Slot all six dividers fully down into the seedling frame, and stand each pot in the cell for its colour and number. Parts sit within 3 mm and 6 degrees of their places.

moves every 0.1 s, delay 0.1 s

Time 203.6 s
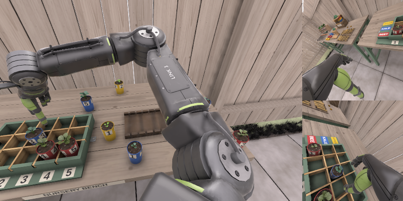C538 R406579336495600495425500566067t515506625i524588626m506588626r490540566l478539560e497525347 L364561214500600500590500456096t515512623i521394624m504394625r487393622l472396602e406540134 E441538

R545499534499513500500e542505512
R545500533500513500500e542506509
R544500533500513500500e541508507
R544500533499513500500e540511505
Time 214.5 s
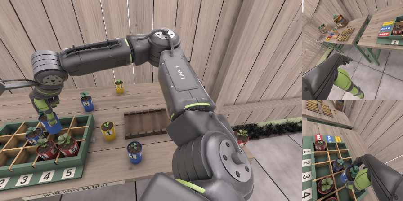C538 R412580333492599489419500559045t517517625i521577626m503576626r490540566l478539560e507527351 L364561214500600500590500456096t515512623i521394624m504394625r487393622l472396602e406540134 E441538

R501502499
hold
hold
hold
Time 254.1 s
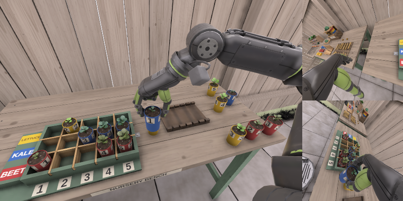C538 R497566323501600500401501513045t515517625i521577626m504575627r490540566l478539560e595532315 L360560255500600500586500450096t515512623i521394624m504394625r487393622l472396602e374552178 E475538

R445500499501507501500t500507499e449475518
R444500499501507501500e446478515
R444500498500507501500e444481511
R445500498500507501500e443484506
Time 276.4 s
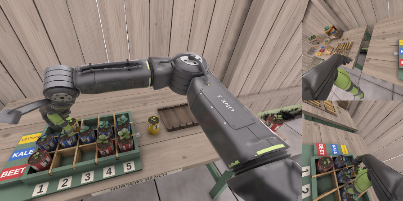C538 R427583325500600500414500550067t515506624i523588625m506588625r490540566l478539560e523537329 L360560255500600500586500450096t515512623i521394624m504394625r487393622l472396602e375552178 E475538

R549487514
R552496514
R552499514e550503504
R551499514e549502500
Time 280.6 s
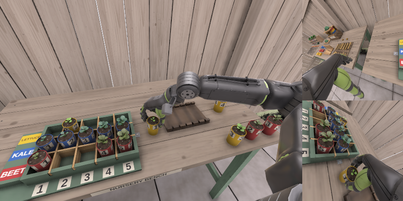C538 R502599345500600500414500551052t516516625i522583625m504583625r490540566l478539560e597550317 L360560255500600500586500450096t515512623i521394624m504394625r487393622l472396602e374552178 E475538

Ri500497500m500497500
Rm500497500
Rm500497500
Ri499498501m500497500
Rt499500500m500497500
Rm500497500
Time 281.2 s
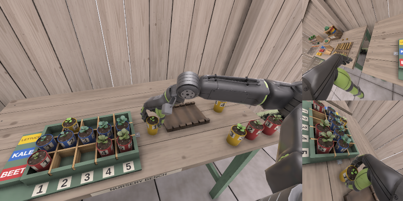C538 R502599345500600500414500551046t517518625i522580625m504578626r490540566l478539560e597550317 L360560255500600500586500450096t515512623i521394624m504394625r487393622l472396602e374552178 E475538

Rt499500500
R501498500
R501490500i499499500
R501479500
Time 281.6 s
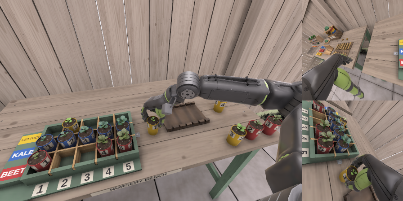C538 R502599345500600500414500551046t516517625i521579626m504577626r490540566l478539560e597550317 L360560255500600500586500450096t515512623i521394624m504394625r487393622l472396602e374552178 E475538

R500465499
R500453499
R497447499e491480504
R491447498e486477507
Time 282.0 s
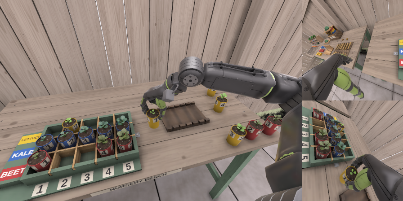C538 R502585345500600500414500551046t516516625i520579626m504576626r490540566l478539560e596547317 L360560255500600500586500450096t515512623i521394624m504394625r487393622l472396602e374552178 E475538

R476458497e474477514
R460473496
R450487496
R446495495
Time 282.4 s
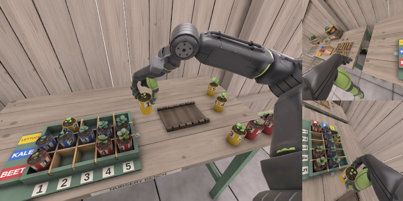C538 R492567344500600500414500551046t516516625i520579626m504576626r490540566l478539560e586537323 L360560255500600500586500450096t515512623i521394624m504394625r487393622l472396602e374552178 E475538

R445499495
R446500495e448488512
R446499494e448488508
R447498494e447492505
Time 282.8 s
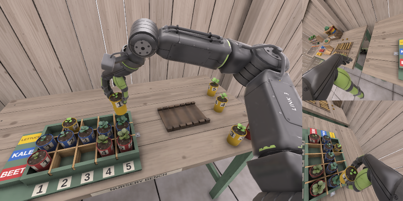C538 R468566342500600499414501551046t516516625i520579626m504576626r490540566l478539560e564532330 L360560255500600500586500450096t515512623i521394624m504394625r487393622l472396602e374552178 E475538

R447499494e447494501
R447499495e446495497
R446498495e446497494
R447499495e445498490
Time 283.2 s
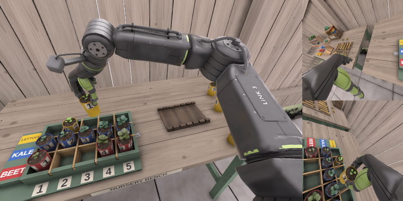C538 R444566340500600500414501551046t516516625i520579626m504576626r490540566l478539560e541528331 L360560255500600500586500450096t515512623i521394624m504394625r487393622l472396602e375552178 E475538

R447499495e445501486
R447500495e445503481
R449506495e446506478
R453514496e451511477
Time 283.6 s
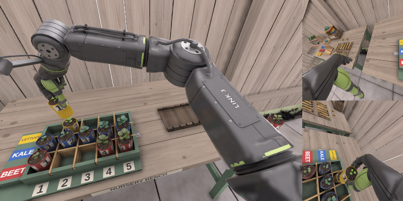C538 R420566338500600499414501551046t516516625i520579626m504576626r490540566l478539560e517529325 L360560255500600500586500450096t515512623i521394624m504394625r487393622l472396602e375552178 E475538

R468527497
R484536499
R496532501
R500521501
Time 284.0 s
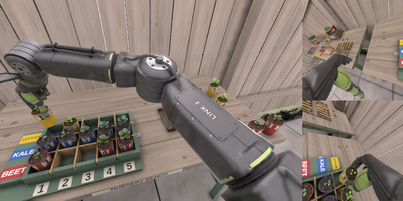C538 R405578337501600500414501551046t516516625i520579626m504576626r490540566l478539560e503536319 L360561255500600500587500450096t515512623i521394624m504394625r487393622l472396602e375552179 E475538

R502509500
hold
hold
R501499500
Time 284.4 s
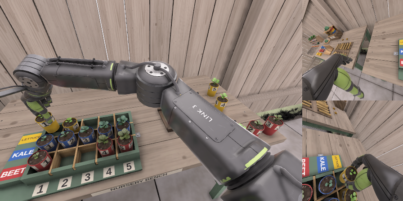C538 R404584337500600500414500551046t516516625i520579626m504576626r490540566l478539560e502539319 L360560255500600500586500450096t515512623i521394624m504394625r487393622l472396602e375552178 E475538

hold
hold
hold
R502498499
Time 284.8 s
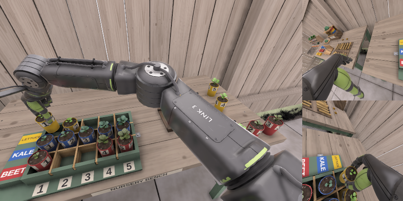C538 R404584337500600500414500551046t516516625i520579626m504576626r490540566l478539560e502539319 L360560255500600500586500450096t515512623i521394624m504394625r487393622l472396602e375552178 E475538

hold
hold
R503501500498500502500
R504505501496500503500
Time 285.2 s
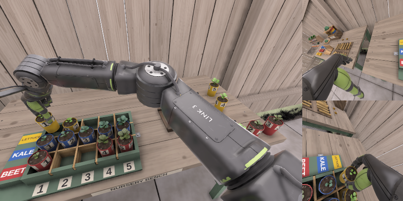C538 R404584337500600500414500551046t516516625i520579626m504576626r490540566l478539560e502539319 L360560255500600500586500450096t515512623i521394624m504394625r487393622l472396602e375552178 E475538

R505513502495499504500
R504519501495499504500
R503520500e503512504
R501517499e499505500
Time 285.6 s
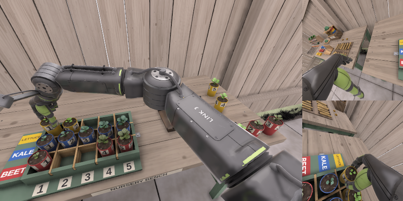C538 R406590337495600493413499550046t516516625i520579626m504576626r490540566l478539560e506544323 L360560255500600500586500450096t515512623i521394624m504394625r487393622l472396602e375552178 E475538

R501512499e497503499
R501508499e497504499
Re499505500
hold
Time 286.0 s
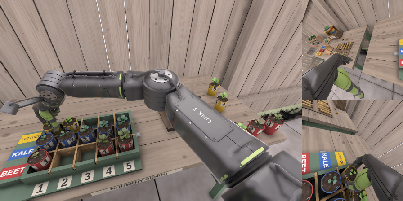C538 R405596337495600493413499550046t516516625i520579626m504576626r490540566l478539560e506545323 L360560255500600500586500450096t515512623i521394624m504394625r487393622l472396602e375552179 E475538

R502500500
hold
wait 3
Rt500504499
Rt500505499m500498500
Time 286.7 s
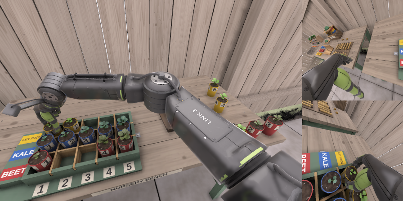C538 R406597337495600493413499550046t516516625i520579626m504576626r490540566l478539560e506547323 L360561255500600500586500450096t515512623i521394624m504394625r487393622l472396602e375552178 E475538

Rt500506499i499499500
Rt500507499
R502499499t500508499i500498500
Rt500504500i500499500m500499500
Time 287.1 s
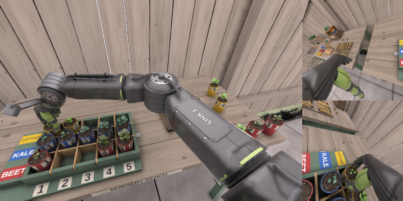C538 R406597337495600493413499550045t516518624i519579626m503576626r490540566l478539560e506547323 L360561255500600500586500450096t515512623i521394624m504394625r487393622l472396602e375552178 E475538

Rt500499500i501500500m500499500
Rt500497500i500502500m500502500
Rt500495500i500504500m500504500
Rt500492500i500506500m500509500
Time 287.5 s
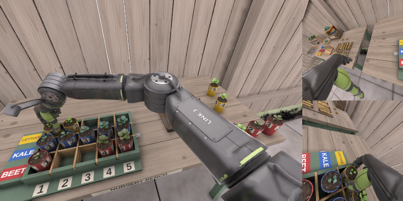C538 R406597337494600493413499550047t516517624i520580626m503577626r490540566l478539560e506547323 L360561255500600500586500450096t515512623i521394624m504394625r487393622l472396602e375552178 E475538

Rt499493500i502503499m502507499
Rt499496500i503500499m502503499
hold
Ri502500500m501500500
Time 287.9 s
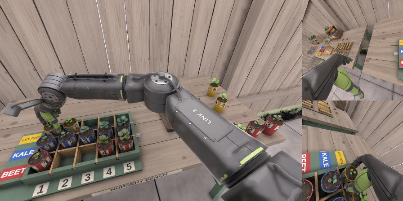C538 R406597337495600493413499550060t515509625i522584625m505585625r490540566l478539560e506547323 L360561255500600500586500450096t515512623i521394624m504394625r487393622l472396602e375552178 E475538

hold
hold
R501490500t500496500i500504500m501503500
R502479500
R505467500t500497500m500503500
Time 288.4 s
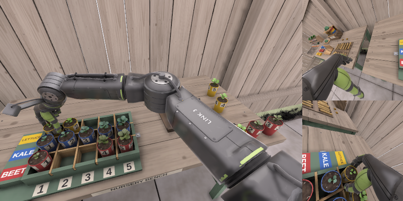C538 R406597337495600493413499550061t515509625i524584625m506585625r490540566l478539560e506547323 L360561255500600500586500450096t515512623i521394624m504394625r487393622l472396602e375552178 E475538

R512462501e507479501
R527468505500501500500e522478508
R542480510500503500500e538487516
R551490513499503500500e547494518
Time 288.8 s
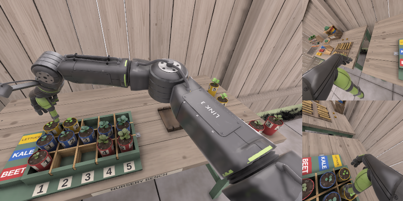C538 R411581338494600493414499551067t515505625i523588625m506588625r490540566l478539560e512538325 L360560255500600500586500450096t515512623i521394624m504394625r487393622l472396602e375552178 E475538

R553496514499503500500e549498516
R553500513499503500500e549499512
R552499512499503500500
R553499512499503500500
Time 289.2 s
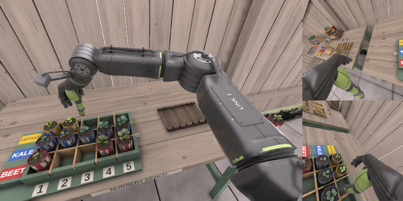C538 R430579343494600493416499554068t515505625i523588625m506588625r490540566l478539560e533536332 L360560255500600500586500450096t515512623i521394624m504394625r487393622l472396602e375552178 E475538

R553498513500503500500
R553500513499504499500
R553500513499504499500e546503496
R552499513499503500500e548501492
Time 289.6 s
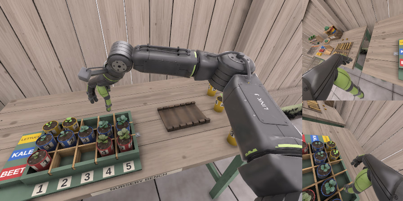C538 R455579349493599492420499559068t515505625i523588625m506588625r490540566l478539560e555538333 L360560255500600500586500450096t515512623i521394624m504394625r487393622l472396602e374552178 E475538

R552498513500503500500
R553499513500503500500
R553499513499503500500
R553499513499503500500
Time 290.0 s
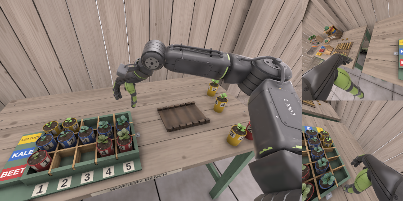C538 R478579355492599492423499563068t515505625i523588625m506588625r490540566l478539560e575540329 L360560255500600500586500450096t515512623i521394624m504394625r487393622l472396602e374552178 E475538

R552499513499503500500
R552499513500503500500
R552499513500504500500e533504477
R552499513499504500500
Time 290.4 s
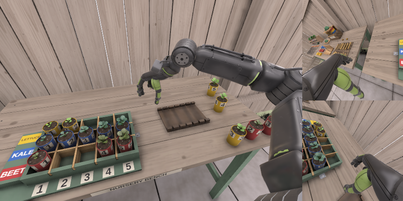C538 R500579360492599492426499567068t515505625i523588625m506588625r490540566l478539560e592545320 L360560255500600500586500450096t515512623i521394624m504394625r487393622l472396602e374552178 E475538

R552499514499503500500
R552499514500503500500
R552499514500503500500
R552500513500503500500
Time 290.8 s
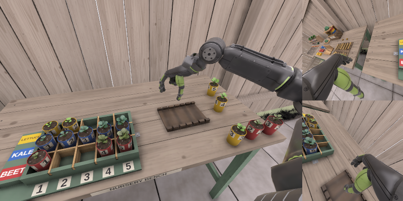C538 R523578366491599492429499571068t515505625i523588625m506588625r490540566l478539560e604547310 L360560255500600500586500450096t515512623i521394624m504394625r487393622l472396602e374552178 E475538

R552500513499504500500
R552500513499504500500
R551499514500503500500
R552499514500503499500
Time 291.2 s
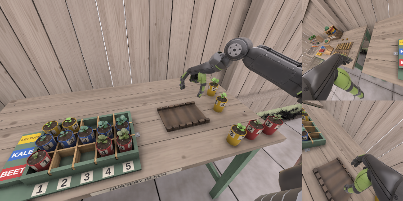C538 R545579372490599491433499574068t515505625i523588625m506588625r490540566l478539560e611550301 L360560255500600500586500450096t515512623i521394624m504394625r487393622l472396602e374552178 E475538

R552499513500504500500
R551499513500504500500
R550500513500503500500
R546501512500502500500
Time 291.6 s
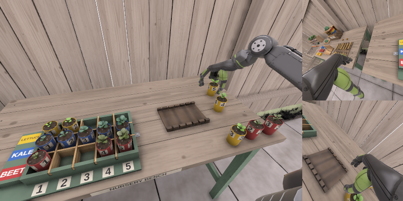C538 R568578377489599492437500578068t515505625i523588625m506588625r490540566l478539560e614551297 L360560255500600500586500450096t515512623i521394624m504394625r487393622l472396602e374552178 E475538

R540504511500502499500
R527507508
R514509504
R505506502
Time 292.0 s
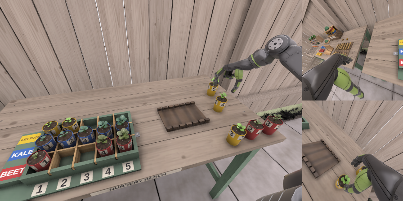C538 R585580382489599492439500579068t515505625i523588625m506588625r490540566l478539560e614551297 L360560255500600500586500450096t515512623i521394624m504394625r487393622l472396602e374552178 E475538

R501502500
hold
hold
hold
hold
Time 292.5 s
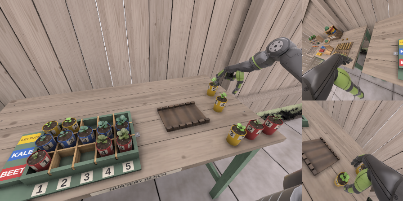C538 R587582382489599492439500579068t515505625i523588625m506588625r490540566l478539560e614552297 L360560255500600500586500450096t515512623i521394624m504394625r487393622l472396602e374552178 E475538

R498499500
R497499500
hold
R499500500
hold
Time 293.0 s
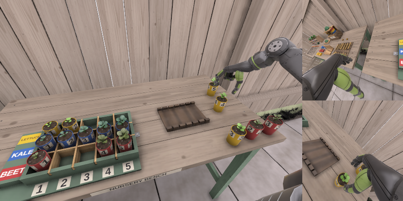C538 R586582382489599492439500579068t515505625i523588625m506588625r490540566l478539560e614552297 L360560255500600500586500450096t515512623i521394624m504394625r487393622l472396602e374552178 E475538

hold
R500503495499500501500
R500508490
R500518492
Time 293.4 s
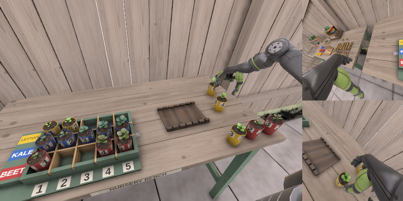C538 R586584381489599491439500579068t515505625i523588625m506588625r490540566l478539560e615552296 L360560255500600500586500450096t515512623i521394624m504394625r487393622l472396602e374552178 E475538

R499527497
R499528500
R500523501
R500517500
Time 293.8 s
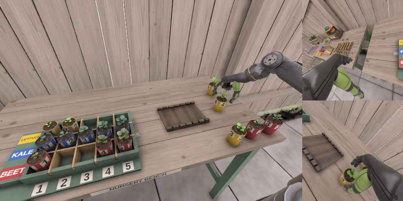C538 R586594379489599491439500579068t515505625i523588625m506588625r490540566l478539560e616553293 L360560255500600500586500450096t515512623i521394624m504394625r487393622l472396602e374552178 E475538

R500511500
R499505500
hold
hold
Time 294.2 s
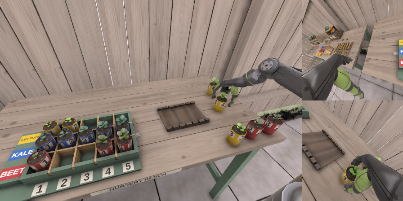C538 R586599379489599491439500579068t515505625i523588625m506588625r490540566l478539560e616553293 L360560255500600500586500450096t515512623i521394624m504394625r487393622l472396602e374552178 E475538

R500499500
Rt501507500i498495500m498495500
Rt501510500m498496500
Rt501510500i499495500m498496500
Rt501508500i500496500m499496500
Ri500496500
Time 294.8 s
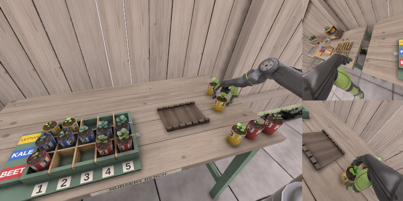C538 R586599379489599491439500579056t516513625i522584625m504585625r490540566l478539560e617553293 L360560255500600500586500450096t515512623i521394624m504394625r487393622l472396602e374552178 E475538

Ri499496500m500497500
Ri499496500m500497500
Rt500503500m500497500
Ri500496500m500497500
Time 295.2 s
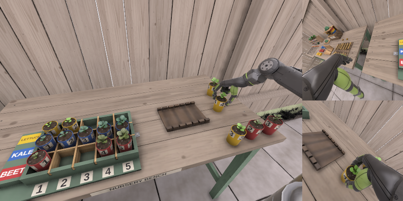C538 R586599379489599491439500579047t517518625i521579625m504581626r490540566l478539560e617553293 L360560255500600500586500450096t515512623i521394624m504394625r487393622l472396602e374552178 E475538

Rm500497500
Rm500497500
Rm501497500
Rm501497500
R500498500
R500490500
R499480500
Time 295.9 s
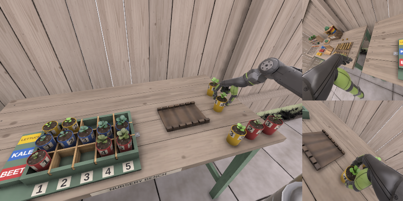C538 R586598379489599491439500579045t517517625i521578626m504577626r490540566l478539560e617553293 L360560255500600500586500450096t515512623i521394624m504394625r487393622l472396602e374552178 E475538

R496467499
R492458498
R479460495500498500500
R464469491500497500500
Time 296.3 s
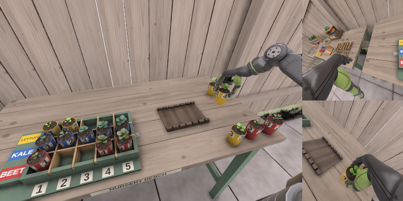C538 R584584379488599491439500579045t517517625i521578626m504577626r490540566l478539560e616552294 L360560255500600500586500450096t515512623i521394624m504394625r487393622l472396602e374552178 E475538

R453483489500496500500
R449494488500496500500
R448499488500495500500
R448499488500495500500
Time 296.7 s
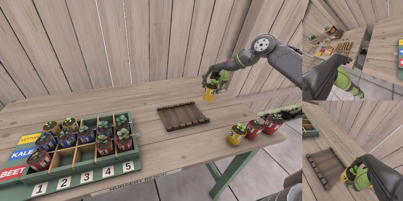C538 R564578374489599491435500576045t517517625i521578626m504577626r490540566l478539560e615552296 L360560255500600500586500450096t515512623i521394624m504394625r487393622l472396602e374552178 E475538

R447499488499495500500
R448499488499496500500
R448499488500496500500e486496517
R448499488500495501500e484493519
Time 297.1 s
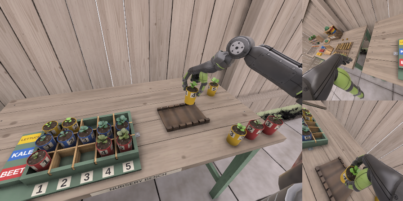C538 R541578369490599490430501571045t517517625i521578626m504577626r490540566l478539560e610551303 L360560255500600500586500450096t515512623i521394624m504394625r487393622l472396602e374552178 E475538

R448499488500495501500e482496521
R449499488500495500500e478496523
R449499488500495500500
R448498488500496500500
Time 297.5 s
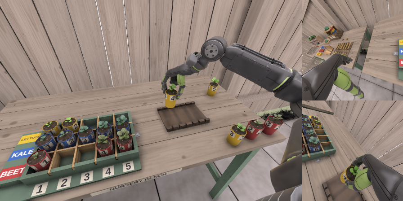C538 R518578364491599489424501565045t517517625i521578626m504577626r490540566l478539560e602549312 L360560255500600500586500450096t515512623i521394624m504394625r487393622l472396602e374552178 E475538

R448499488500496500500
R449499488500496501500
R449499488500495501500
R449499488501495500500e462492520
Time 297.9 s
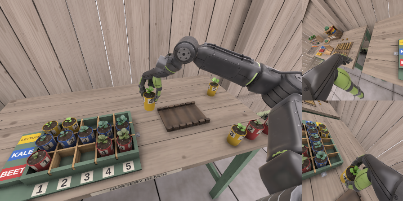C538 R496578359492599488420500560045t517517625i521578626m504577626r490540566l478539560e589548322 L360560255500600500586500450096t515512623i521394624m504394625r487393622l472396602e374552178 E475538

R449499488501496500500
R450498488500496501500
R450499488500495501500
R450499488500496500500
